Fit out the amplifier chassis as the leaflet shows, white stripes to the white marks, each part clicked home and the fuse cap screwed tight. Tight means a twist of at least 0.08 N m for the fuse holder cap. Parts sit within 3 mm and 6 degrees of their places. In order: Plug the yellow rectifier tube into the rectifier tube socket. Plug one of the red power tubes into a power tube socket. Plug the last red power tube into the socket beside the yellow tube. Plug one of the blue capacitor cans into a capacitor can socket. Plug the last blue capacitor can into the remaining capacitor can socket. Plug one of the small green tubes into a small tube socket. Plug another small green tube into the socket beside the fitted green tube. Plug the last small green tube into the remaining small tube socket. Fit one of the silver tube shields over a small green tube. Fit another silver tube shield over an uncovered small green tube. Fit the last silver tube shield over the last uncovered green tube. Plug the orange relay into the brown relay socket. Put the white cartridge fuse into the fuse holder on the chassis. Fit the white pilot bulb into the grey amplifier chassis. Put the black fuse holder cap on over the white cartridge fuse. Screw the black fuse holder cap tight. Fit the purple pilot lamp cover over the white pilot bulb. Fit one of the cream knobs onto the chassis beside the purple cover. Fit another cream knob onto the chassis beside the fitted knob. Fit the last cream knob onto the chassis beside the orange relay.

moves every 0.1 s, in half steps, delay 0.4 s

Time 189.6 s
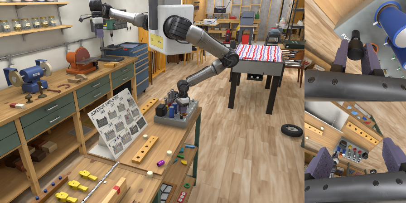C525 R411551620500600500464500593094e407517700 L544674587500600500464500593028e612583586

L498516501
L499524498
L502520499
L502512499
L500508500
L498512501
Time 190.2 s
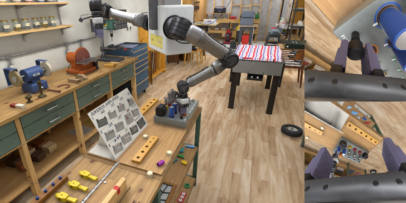C525 R411551620500600500464500593094e407517700 L544677587500600500464500593028e611585586

hold
hold
hold
L498504501
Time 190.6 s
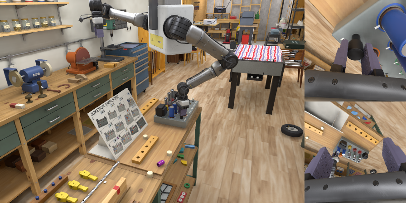C525 R411551620500600500464500593094e407517700 L544679587500600500464500593028e611585586

L498500501
L498498501
hold
L498500501
L499504503
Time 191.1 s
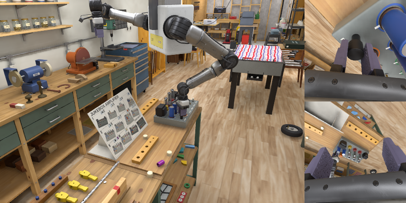C525 R411551620500600500464500593094e407517700 L544679587500600500464500593028e611585586

L498508501
L500510500
hold
hold
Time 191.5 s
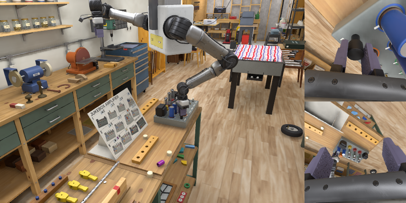C525 R411551620500600500464500593094e407517700 L544679587500600500464500593028e611585586

L500506500500526500500
L500506500500554500500
L500506500500584500500
L498506501500604500500
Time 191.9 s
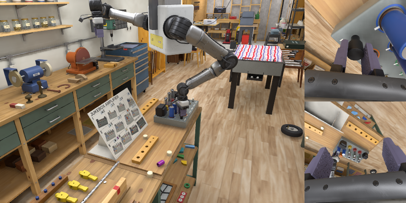C525 R411551620500600500464500593094e407517700 L544680587500600500464500593028e610586586

L498506501500614500500
L498506501500616500500
L499506503500618500500
L499506503500618500500
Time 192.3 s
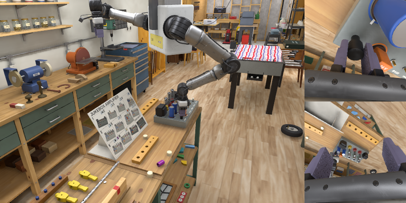C525 R411551619500600500464500593094e407517700 L544680587500600500506500600028e611589575

L499504503500618500500
L499504503500618500500
L502504504500618500500
L502504504500618500500
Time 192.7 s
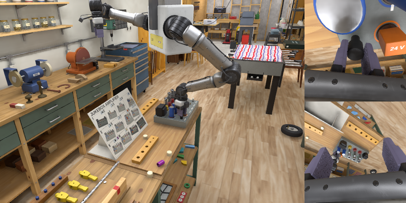C525 R411551619500600500464500593094e407517700 L544680587500600500578500563028e607596551

L502504504500618500500
L503504503500616500500
L503504503500618500500e445520457
L503504503500618500500
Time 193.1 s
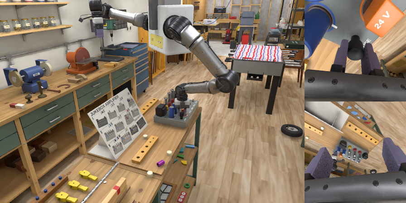C525 R411551619500600500464500593094e407517700 L544680587500600500599500485028e597603533

L503504503500618500500
L505504502500618500500
L505504502499618498500
L504504500499618498500
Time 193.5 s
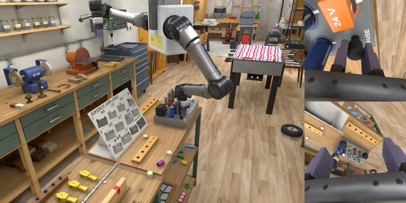C525 R411551619500600500464500593094e407517700 L543680587500600500547500412028e582608520

L504504500499618498500
L504504500499614498500
L504504498499596498500
L504504498499574498500e437508487
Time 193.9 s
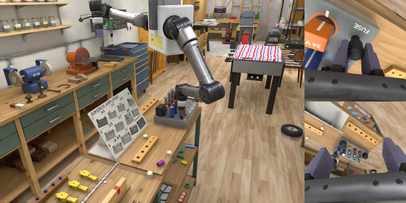C525 R411551619500600500464500593094e407517700 L543680587500600500477500403028e572611514

L504504498499542498500
L504504498500516500500
hold
hold
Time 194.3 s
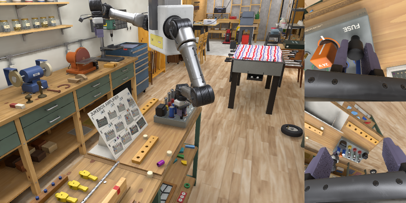C525 R411551620500600500464500593094e407517700 L543680588500600500418500443028e559613510

L503504497499500498510
hold
hold
hold
L501500502500500500500
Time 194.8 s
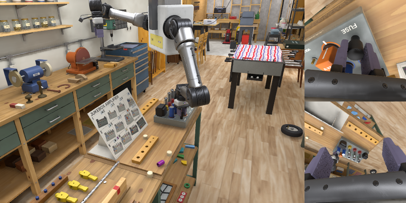C525 R411551620500600500464500593094e407517700 L543680588500600500411500454028e553614509

hold
L501500502500496500500
L502500499500476500500
L500500500500450500500
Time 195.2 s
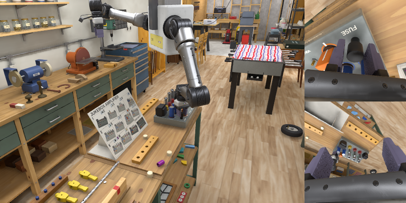C525 R411551620500600500464500593094e407517700 L544680587500600500411500454038e553614509

L500500500500420500500
L500500500500400500500
L502500499500390500500
L502500499498388501500
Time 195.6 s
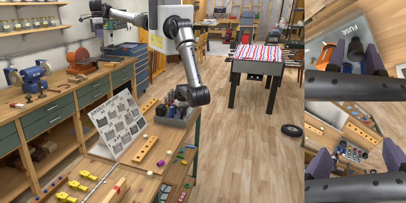C525 R411551620500600500464500593094e407517700 L544680587500600500414500448038e555614509

L500500500498386501500
L501500502499388503500
L500500500499388503500
L500500500500388500500
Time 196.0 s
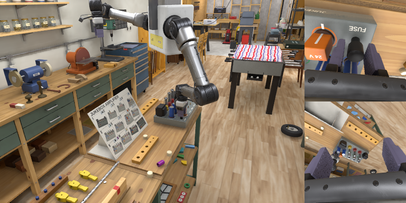C525 R411551620500600500464500593094e407517700 L544680587501600500464500407038e565612512

L498500501500386500500
L498500501501388502500
L502500499498388501500
L502500499498388501500
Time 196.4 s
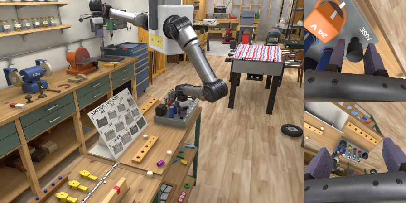C525 R411551620500600500464500593094e407517700 L544680587500600499543499409038e578609518

L501500502500388500500
L501500502501386502500
L500498500498388501500
L500498500498388501500e553472588
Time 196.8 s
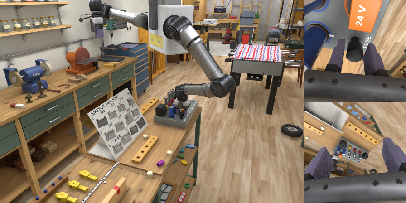C525 R411551620500600500464500593094e407517700 L544680587500600500595500468038e590605526

L498500501500388500500
L501500502500388500500
L500500500498388501500
L500500500498388501500
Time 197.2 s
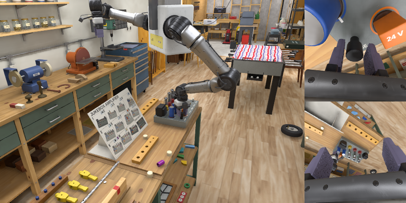C525 R411551620500600500464500593094e407517700 L544680587500600500588500547038e601601539

L500500500498388501500
L498500501498390501500
L501500502500408500500
L500500500500432500484
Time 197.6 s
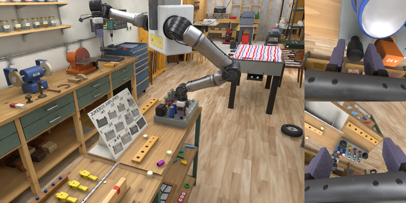C525 R411551620500600500464500593094e407517700 L544680587500600500527500596038e610594560

L499500498498462501500
hold
hold
hold
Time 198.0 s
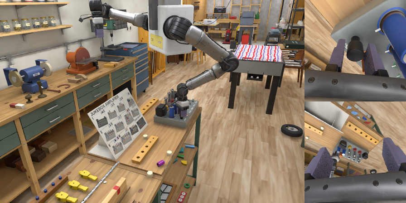C525 R411551620500600500464500593094e407517700 L544680587501600500448500586038e610586586

hold
L500500500500504500492
L500500500500524500500
L500500500500550500500
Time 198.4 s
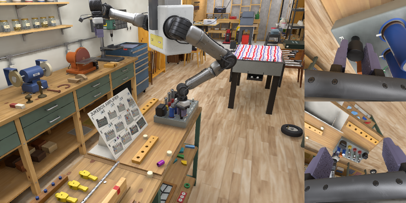C525 R411551620500600500464500593094e407517700 L544680587500600499439501579028e610586589

L500500500500580500500
L500500500500602500500
L500500500502610499500
L500500500502612499500
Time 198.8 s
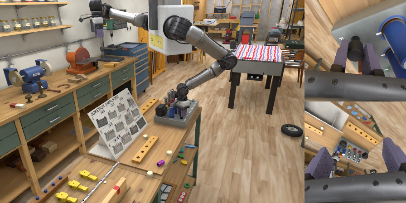C525 R411551620500600500464500593094e407517700 L544680587500600499448501586028e610586587

L498500501500612500500
L498500501500612500500
L499500503502612499500
L501500502502614499500
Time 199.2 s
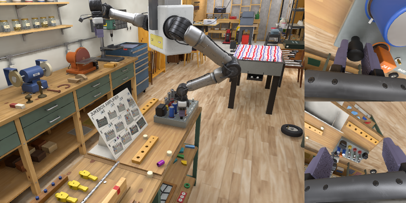C525 R411551619500600500464500593094e407517700 L544680587500600500517500599028e611592566

L501500502500612500500
L501500502500612500500
L502500504501612497500
L502500504499612498500
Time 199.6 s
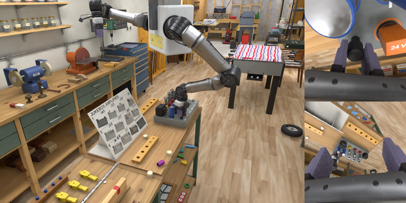C525 R411551619500600500464500593094e407517700 L544680587500600499583500555028e604599544

L502500504500612500500
L503500503501612497500
L503500503501612497500
L503500503499614498500
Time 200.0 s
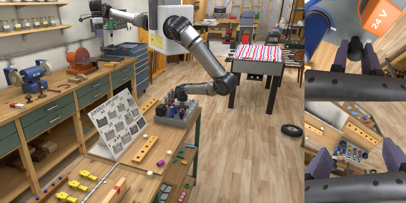C525 R411551619500600500464500593094e407517700 L544680587500600499598500478028e593605529

L503500503499612498500
L505500502499612498500
L504500500499612498500
L504498500499612498500
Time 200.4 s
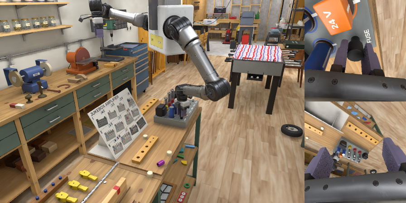C525 R411551620500600500464500593094e407517700 L543681587500600500552500414028e580609519

L504498500499612498500
L504498500499610498500
L504498498499592498500
L504498498499570498500
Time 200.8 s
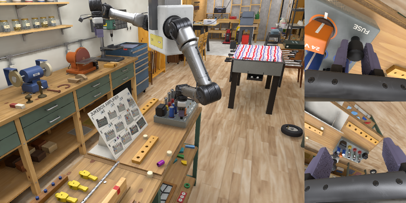C525 R411551620500600500464500593094e407517700 L543681587499600500464500407028e564612511

L504498498499538498500
L504498498500514500500
hold
hold
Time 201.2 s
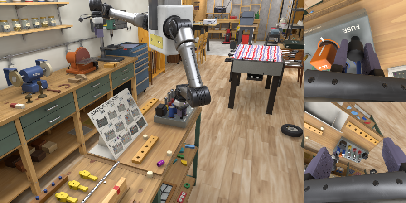C525 R411551620500600500464500593094e407517700 L544681587500600500414500449028e552614509

L504498498499498498510
L504498498499498498509
hold
hold
hold
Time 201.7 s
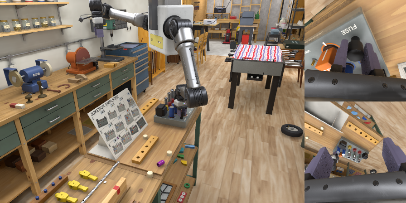C525 R411551620500600500464500593094e407517700 L544681587500600500411500455028e551614508

hold
L496500502500494500500
L498500501500474500500
L500500500500450500500e539494509
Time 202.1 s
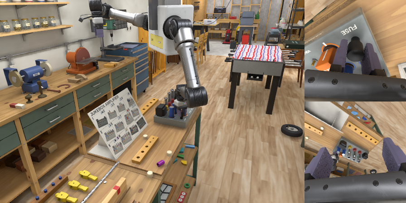C525 R411551620500600500464500593094e407517700 L544680587500600500411500455037e551614508

L501500502501420502500
L501500502499398503500
L500500500498388501500
L497500499500388500500
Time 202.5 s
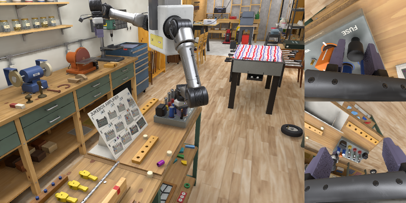C525 R411551620500600500464500593094e407517700 L544680587501600500414500448037e552614508

L499500498500388500500
L500500500500386500500
L501500502498386501500
L500500500499388503500
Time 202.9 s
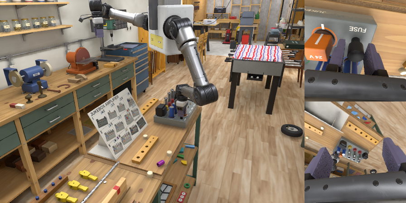C525 R411551620500600500464500593094e407517700 L544680587500600500465500407037e565612512

L500500500499388503500
L500500500500388500500
L499500503500388500500
L498498501498388501500e561478558
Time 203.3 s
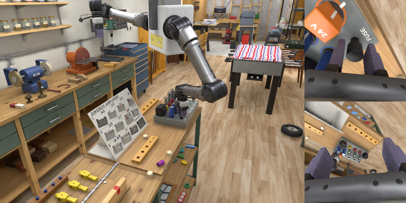C525 R411551620500600500464500593094e407517700 L544680587501600500543499410037e577609517

L500498500498388501500
L503500501500388500500
L500500500501388502500
L500500500498388501500
